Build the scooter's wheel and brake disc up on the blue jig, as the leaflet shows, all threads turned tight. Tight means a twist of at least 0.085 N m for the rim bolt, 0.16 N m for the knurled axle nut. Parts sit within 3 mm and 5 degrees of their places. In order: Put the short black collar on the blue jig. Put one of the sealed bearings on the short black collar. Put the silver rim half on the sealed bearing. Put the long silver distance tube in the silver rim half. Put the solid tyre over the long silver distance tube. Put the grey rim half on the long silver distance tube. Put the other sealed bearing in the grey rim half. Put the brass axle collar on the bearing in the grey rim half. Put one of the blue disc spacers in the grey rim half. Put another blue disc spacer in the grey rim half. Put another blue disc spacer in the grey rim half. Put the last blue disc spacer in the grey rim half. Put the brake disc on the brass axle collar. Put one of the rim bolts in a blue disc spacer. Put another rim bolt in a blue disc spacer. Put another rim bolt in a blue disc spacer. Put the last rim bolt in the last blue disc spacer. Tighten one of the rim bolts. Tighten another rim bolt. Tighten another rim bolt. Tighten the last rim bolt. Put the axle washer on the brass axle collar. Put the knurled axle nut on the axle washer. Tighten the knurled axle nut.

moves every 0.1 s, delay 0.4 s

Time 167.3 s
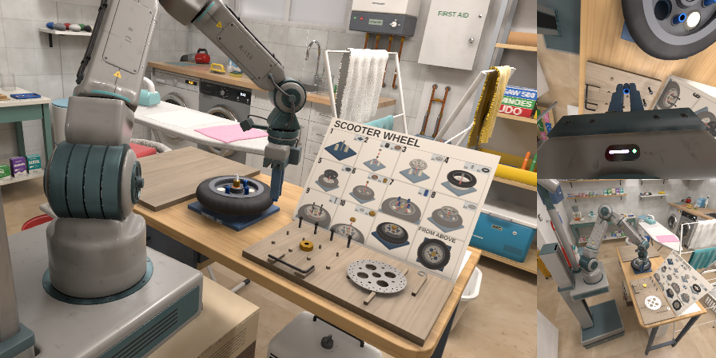C520 R507589472500600500527500596011e438481450

R465497545500500500500e479514511
R471504537e483516513
R481515524e490515513
R491523512e497512513
R498525503e501510511
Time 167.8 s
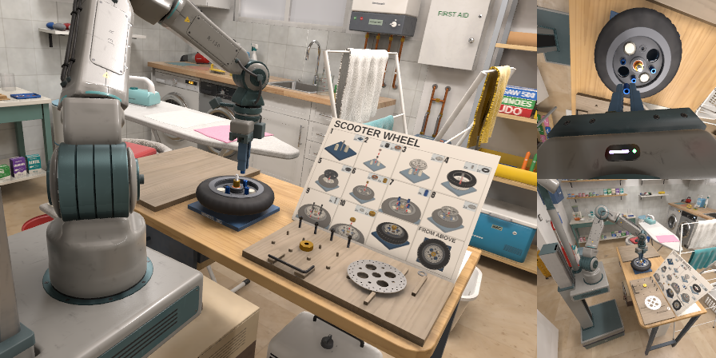C520 R486584499500600500527500596011e423485453

R500522500e502508509
R500513499
R500505500
hold
hold
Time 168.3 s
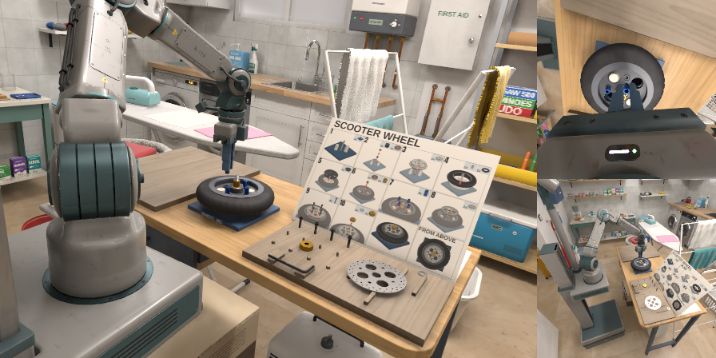C520 R477592510500600500527500596011e419493460

R500504500502500506500
R501509501503500511500
R502511500504500514500
R500509500504500513500
R499506500503500510500
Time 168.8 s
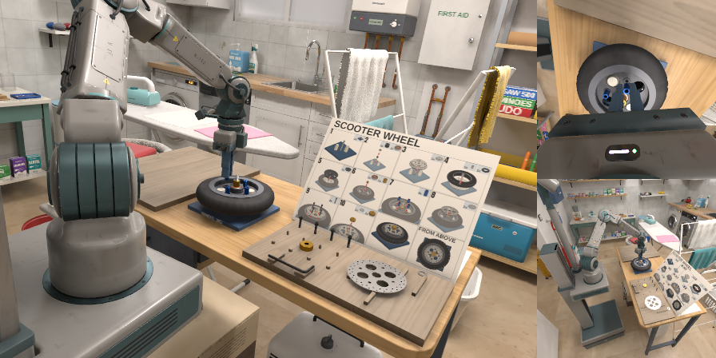C520 R477595510500600500527500596011e419494461

R500505500501500506500
R501503500
R502503499
R503503499499500498500
R503503499499500495500
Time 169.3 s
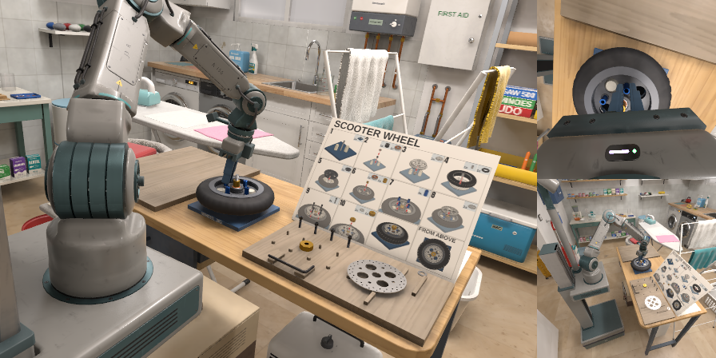C520 R478600510480598506527500596011e431494463

R501502499498500491500
R500501500497500487500
R499502500496500487500
R498503500496500488500
R499502500498500493500e482507501
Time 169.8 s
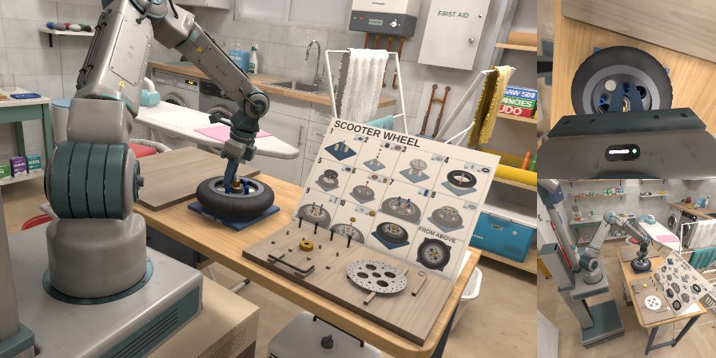C520 R478600510480598505526500596011e432494464

R499502500
R500502500500500500500
hold
R500502500500500500510
R500502500500500500507
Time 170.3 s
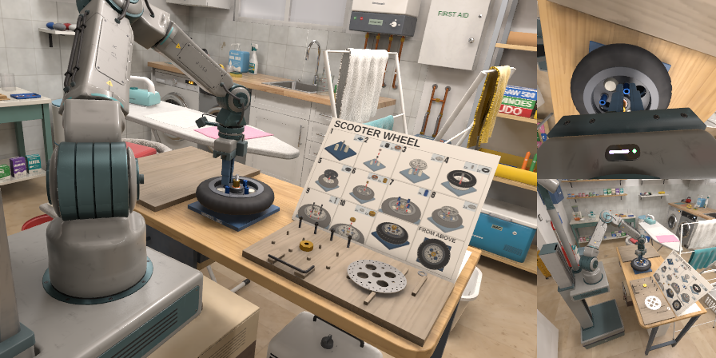C520 R478601510500600500526500596011e420496463

hold
hold
hold
hold
R500490500
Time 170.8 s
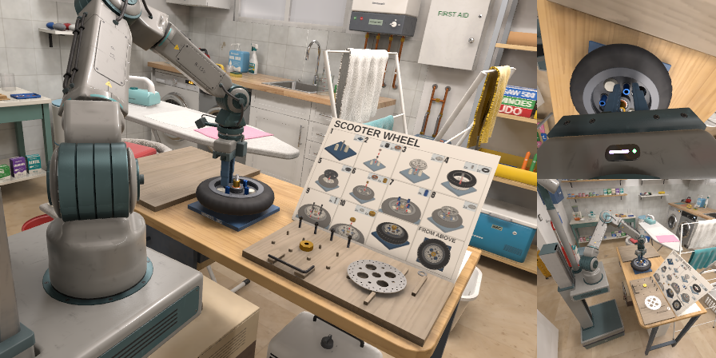C520 R478601510500600500527500596017e420497464

R500479499
R503469497500499500500
R509466492500497500532
R521470482500496500500
R533478470500495500500
R542488462499494500500e523486491
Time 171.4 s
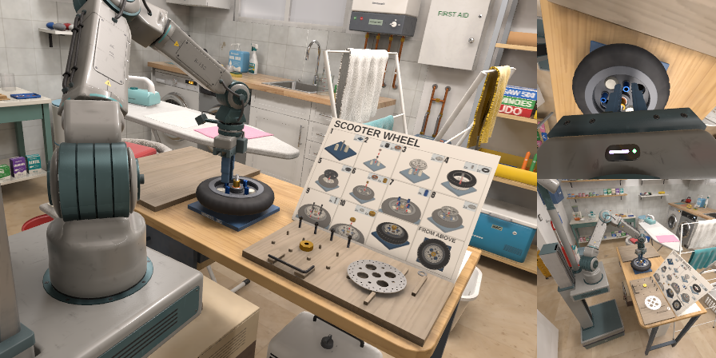C520 R478597510500600500526500596018e419495462

R546497458499494500500e526490494
R547503458500494500500e530493497
R547507457500494500500e533496497
R547509457500494500500e535498499
R546512457500494500500e537501500
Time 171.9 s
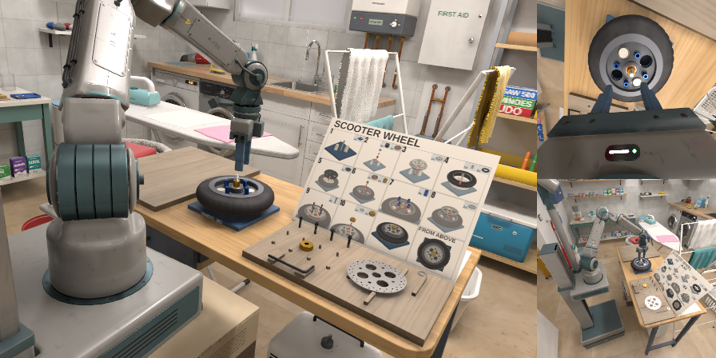C520 R490584499500600500519500598050e426486454

R546513458500494500500
R546514458500494500500
R546515458500494500500
R546516458500495500500
R546516458500495499500e543514499
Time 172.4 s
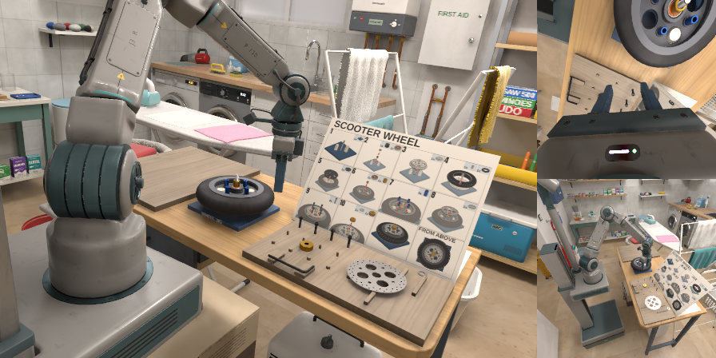C520 R514588477500600500508500600050e443484453

R546516458500494499500
R545517459500494500500
R545517459500494500500
R541516463500494500500
R535513468500494499500
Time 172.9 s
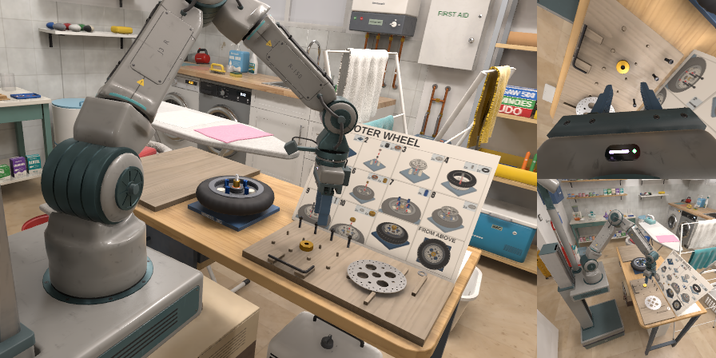C520 R538596455500600500498500600050e466488452

R525510476500495499500
R517506483500497499500
R509503492e508506500
hold
hold
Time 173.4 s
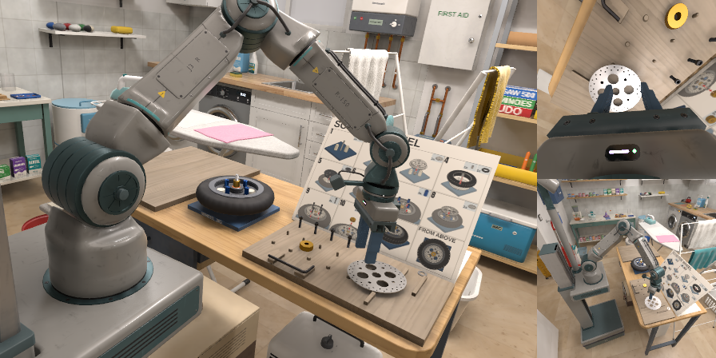C520 R559604435499600500487500599050e488496446

R499500500500500500500
hold
R500503501499500498500
R500508501498501497500
R499515501
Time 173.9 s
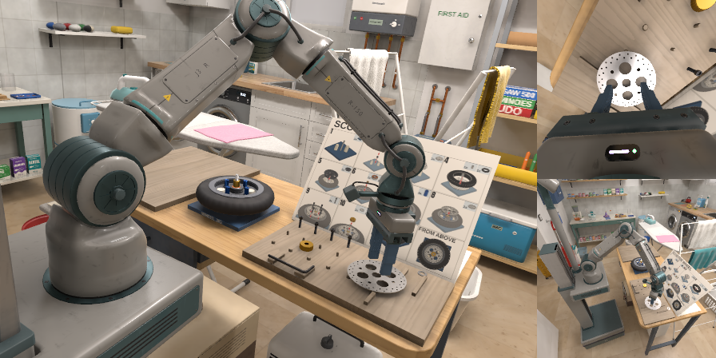C520 R564606431500600500484500599050e493499445

R500518500
R501513500500500499500
R500506500
hold
hold
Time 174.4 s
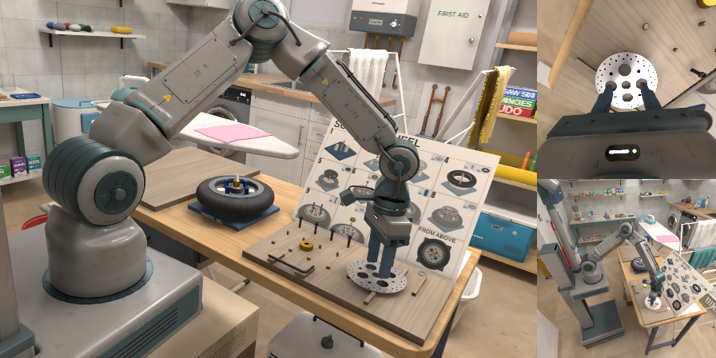C520 R564609431503600498485502599050e492500446

R500500500500500500460
R500500500500500500460
R500500500500500500460
R500500500500500500490
R500500500500500500490
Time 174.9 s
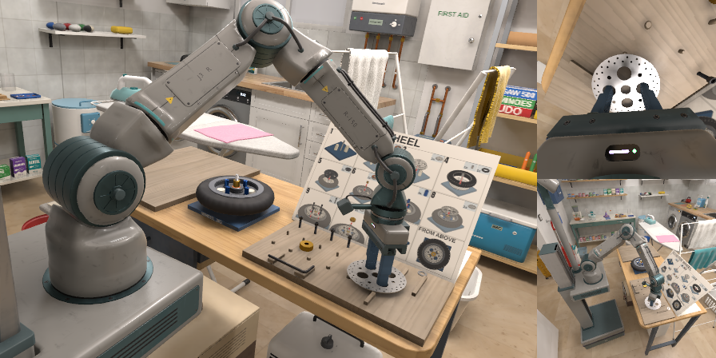C520 R564613431503600498485502599050e494502447

R500500500500500500490
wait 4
R500491500
R499482501
R492476508
R482476516
R470478527500500501500
R461481535e461483510
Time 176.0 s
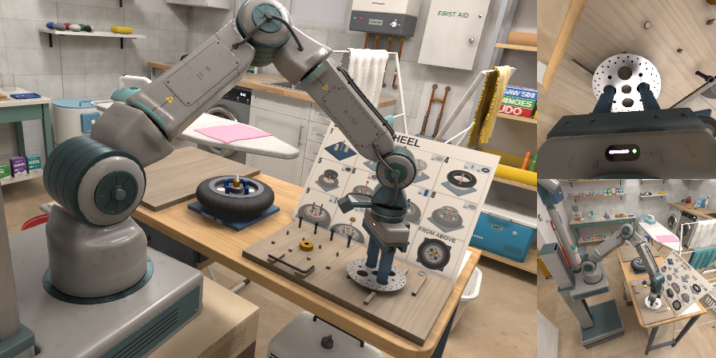C520 R564611431503600498485502599045e493501446

R456485541e457485512
R454488542e457486510
R454490542500500501500e458487507
R454490542e459490505
R454490543e460491504
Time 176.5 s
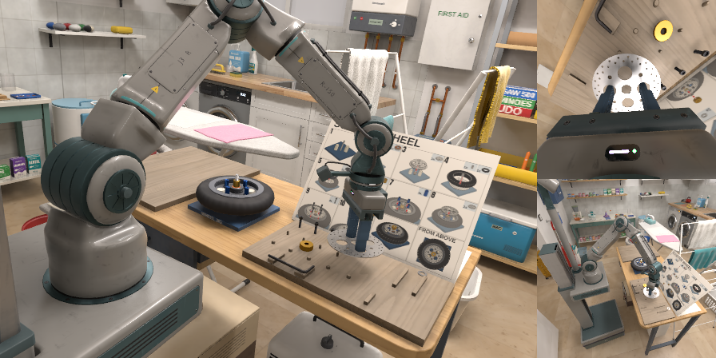C520 R551600443503600499485502599045e480492448

R453490542e461492503
R454490543501499501500e463494502
R454490543
R454490542
R453490542500500501500
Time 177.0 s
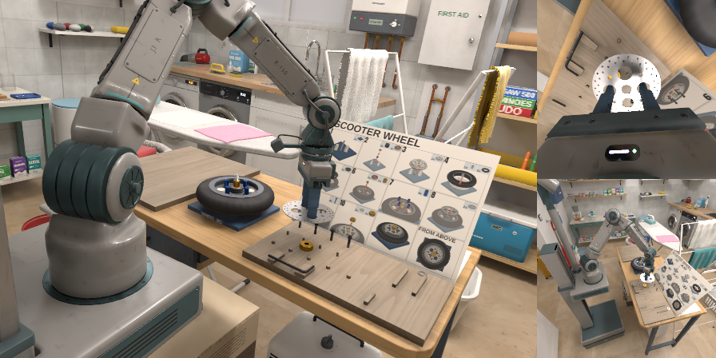C520 R527595466502600499485502599045e457486452

R453490542
R455491542e470503503
R459493538e474505504
R465496533501500501500e480506504
R475502523
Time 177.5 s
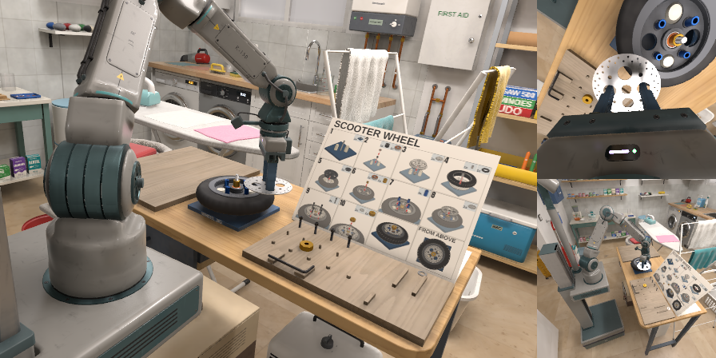C520 R503590488501600499484501599045e439484453

R485507513
R494506506
R498502502
hold
hold
